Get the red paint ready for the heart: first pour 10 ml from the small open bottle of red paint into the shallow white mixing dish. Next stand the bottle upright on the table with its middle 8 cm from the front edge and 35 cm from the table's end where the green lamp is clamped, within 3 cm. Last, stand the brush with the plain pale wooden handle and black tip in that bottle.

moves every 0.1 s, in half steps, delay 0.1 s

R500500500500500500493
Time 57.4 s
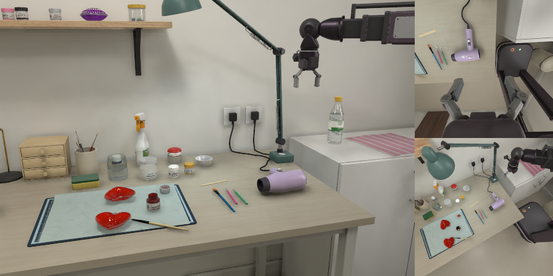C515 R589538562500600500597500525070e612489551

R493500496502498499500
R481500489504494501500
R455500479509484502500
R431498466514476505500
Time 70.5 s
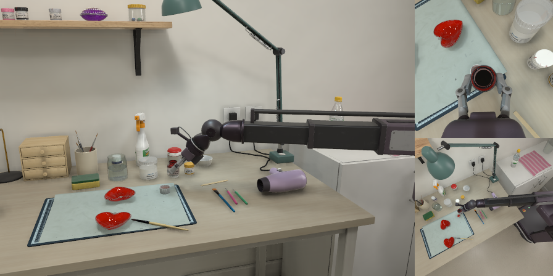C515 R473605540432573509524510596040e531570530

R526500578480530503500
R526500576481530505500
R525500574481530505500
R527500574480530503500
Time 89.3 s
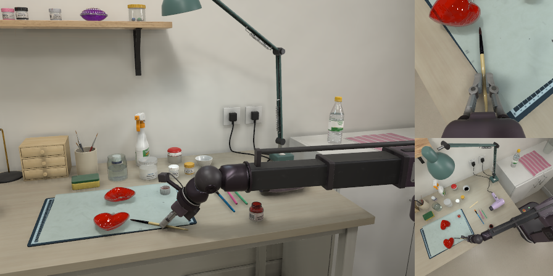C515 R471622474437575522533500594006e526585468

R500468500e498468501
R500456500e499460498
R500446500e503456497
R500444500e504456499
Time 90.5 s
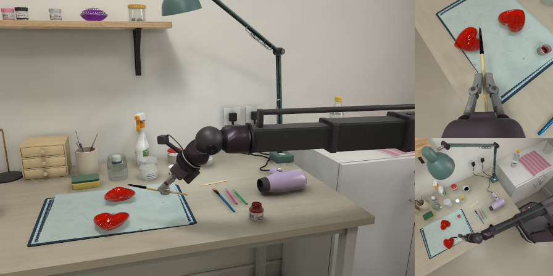C515 R471594474436573522533500594006e527559468

R500452500e498456501
R500460500e494456502
R500474500e496470501
Re498490501
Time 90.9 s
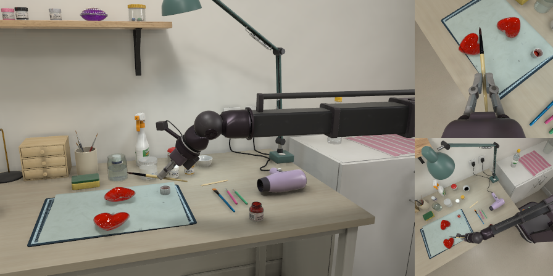C515 R471585474437574522533500594006e526549468

hold
hold
hold
R507498502494506502500
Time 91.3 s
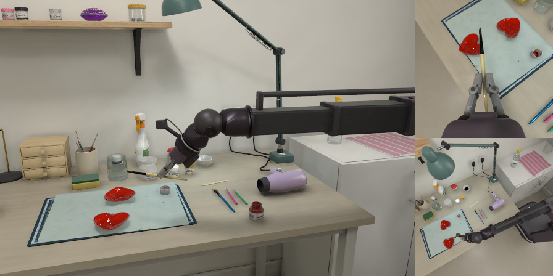C515 R471584474437575522533500594006e526548468

R515498502486510504500
R526498504479516507500
R533498506473520509500
R534500506471522509500
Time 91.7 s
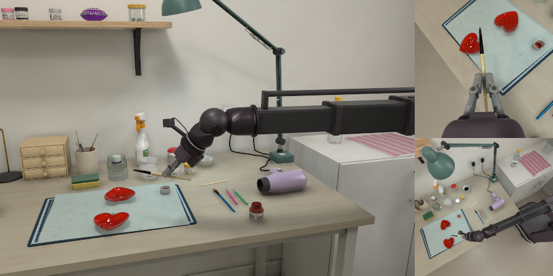C515 R475584475436574519541512590006e530548470

R534500506471524509500
R534498506471524508500
R534498506471522508500
R533498508470522506500
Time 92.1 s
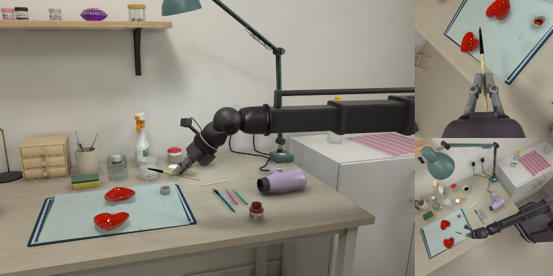C515 R482584476434574514555534577006e538548473

R533500506470522506500
R534500506470522506500
R534500506470522506500
R534498506470522504500
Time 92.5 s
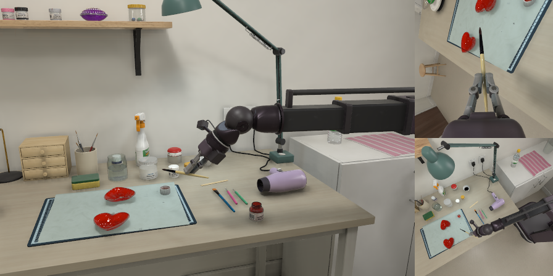C515 R490584477433574509564552556006e547548476

R534498506470522504500
R534498506470522504500
R534498506469522502500
R534500506469522502500
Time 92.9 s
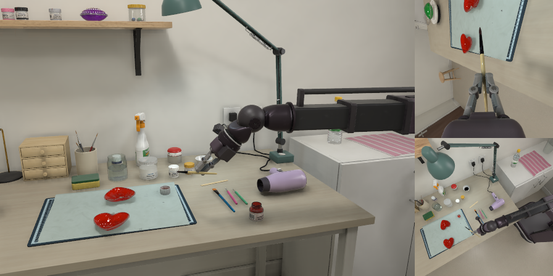C515 R498584478432573503570564532006e555548480

R534498506469522502500
R533498506469522500500
R533498506469522500500
R534498506471522499500
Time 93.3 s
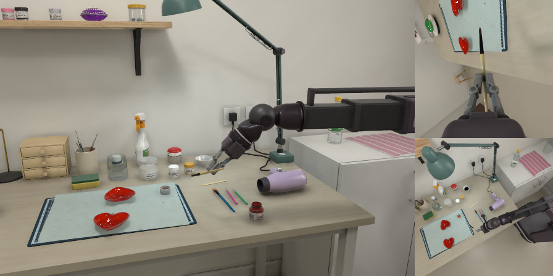C515 R505583479431573497573569503006e563548483

R534498506470522497500
R534500506468522498500
R534500506468522498500
R534500506470522497500
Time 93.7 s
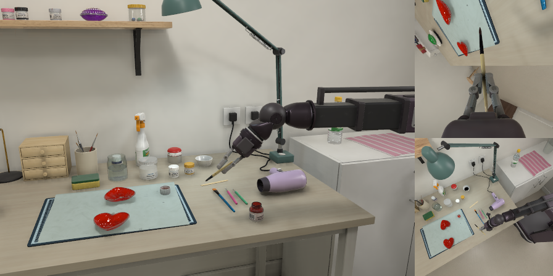C515 R513583480431572492571565475006e570548486

R534498506470522495500
R534498506470520495500
R533498506469520493500
R533498506469522493500
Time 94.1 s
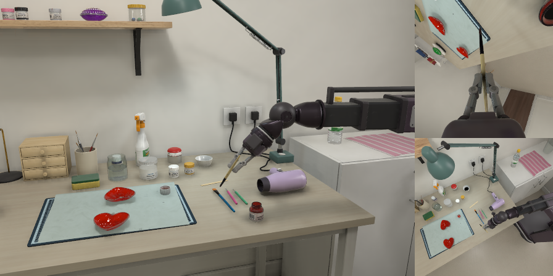C515 R520583481432572487567555450006e578548490

R534498506469522493500
R534500506469520493500
R534500506471520493500
R534500506471522493500
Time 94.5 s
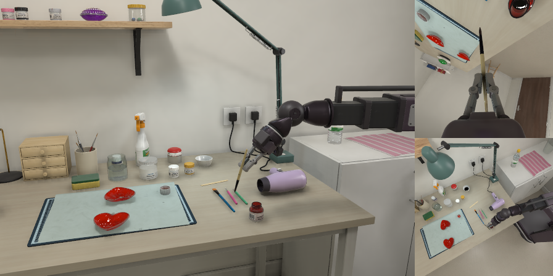C515 R528583483433572481560537429006e585548493

R534498506469522492500
R534498506469520492500
R533498506473520491500
R524500504479516491500
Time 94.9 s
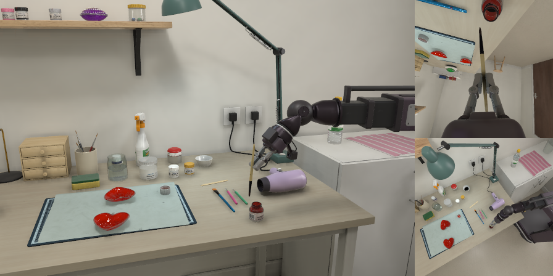C515 R535582484434571475548515414006e592548496

R513500503488508495500
R504500501495504497500
hold
R500498500
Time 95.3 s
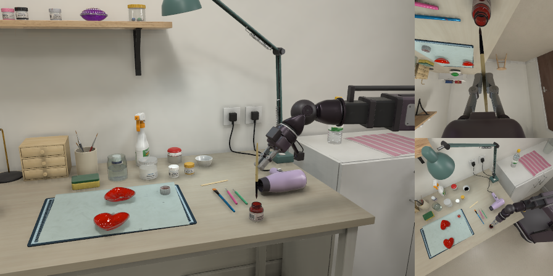C515 R538583484435571474543506410006e595548498

hold
hold
hold
hold
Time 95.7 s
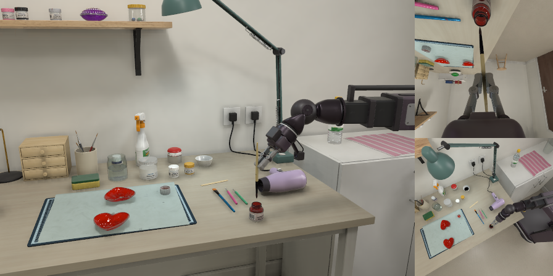C515 R538582484435571474543506410006e595548498

hold
hold
R500504500e501506502
R500518500e501520502
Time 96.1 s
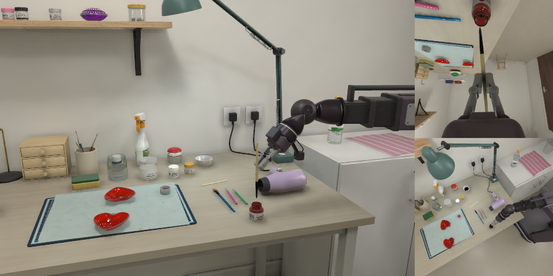C515 R538582484435571474543506410006e595548498

R500534500e500534500
R500546500e498542501
R500548500e498544501
R500542500e502544501
